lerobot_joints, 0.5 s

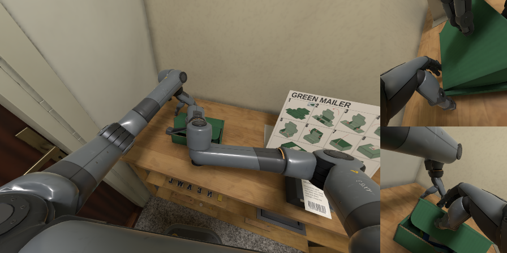R joints 53 34 -78 113 -5 -79 101, 545 72 154, 39 20 -90, 92 -2 39, 41, tips 17 16 124, 26 73 125, 6 73 125, -15 74 121. L joints 52 19 -25 59 60 -83 -50, 666 113 66, -8 15 -99, -24 96 17, 84, tips 16 3 124, 28 -97 125, 6 -96 125, -17 -96 121. Torso joints 686. Base. Head 8 50. Camera 125 11 616, 64 9 -77, 14 -99 0
{"right_j1.pos": 52.8, "right_j2.pos": 33.7, "right_j3.pos": -78.4, "right_j4.pos": 113.4, "right_j5.pos": -4.5, "right_j6.pos": -78.9, "right_j7.pos": 101.2, "right_grip.pos": 43, "right_thumb_x.pos": 17.3, "right_thumb_y.pos": 15.8, "right_thumb_z.pos": 124.2, "right_index_x.pos": 25.9, "right_index_y.pos": 72.9, "right_index_z.pos": 124.8, "right_middle_x.pos": 5.6, "right_middle_y.pos": 73.4, "right_middle_z.pos": 124.8, "right_ring_x.pos": -15.0, "right_ring_y.pos": 74.1, "right_ring_z.pos": 121.3, "left_j1.pos": 51.6, "left_j2.pos": 19.0, "left_j3.pos": -25.3, "left_j4.pos": 58.9, "left_j5.pos": 60.2, "left_j6.pos": -83.4, "left_j7.pos": -49.6, "left_grip.pos": 87, "left_thumb_x.pos": 16.2, "left_thumb_y.pos": 3.4, "left_thumb_z.pos": 123.5, "left_index_x.pos": 28.2, "left_index_y.pos": -97.2, "left_index_z.pos": 124.6, "left_middle_x.pos": 5.6, "left_middle_y.pos": -96.2, "left_middle_z.pos": 124.5, "left_ring_x.pos": -17.0, "left_ring_y.pos": -96.2, "left_ring_z.pos": 121.2, "t1.pos": 686.0, "forward.pos": 0.0, "left.pos": 0.0, "turn_left.pos": 0.0, "pan.pos": 8.1, "tilt.pos": 50.1}

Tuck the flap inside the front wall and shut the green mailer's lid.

{"right_j1.pos": 48.5, "right_j2.pos": 35.3, "right_j3.pos": -85.0, "right_j4.pos": 109.1, "right_j5.pos": -24.8, "right_j6.pos": -71.9, "right_j7.pos": 111.2, "right_grip.pos": 16, "right_thumb_x.pos": 17.3, "right_thumb_y.pos": 27.8, "right_thumb_z.pos": 122.2, "right_index_x.pos": 25.9, "right_index_y.pos": 68.9, "right_index_z.pos": 123.8, "right_middle_x.pos": 5.6, "right_middle_y.pos": 72.4, "right_middle_z.pos": 123.8, "right_ring_x.pos": -14.0, "right_ring_y.pos": 68.1, "right_ring_z.pos": 121.3, "left_j1.pos": 51.6, "left_j2.pos": 19.1, "left_j3.pos": -25.2, "left_j4.pos": 59.1, "left_j5.pos": 60.4, "left_j6.pos": -83.7, "left_j7.pos": -49.8, "left_grip.pos": 86, "left_thumb_x.pos": 16.4, "left_thumb_y.pos": 3.3, "left_thumb_z.pos": 123.6, "left_index_x.pos": 28.2, "left_index_y.pos": -94.9, "left_index_z.pos": 124.6, "left_middle_x.pos": 5.6, "left_middle_y.pos": -95.7, "left_middle_z.pos": 124.6, "left_ring_x.pos": -16.6, "left_ring_y.pos": -95.9, "left_ring_z.pos": 121.1, "t1.pos": 685.6, "forward.pos": 0.1, "left.pos": 0.0, "turn_left.pos": 0.0, "pan.pos": 8.2, "tilt.pos": 50.0}
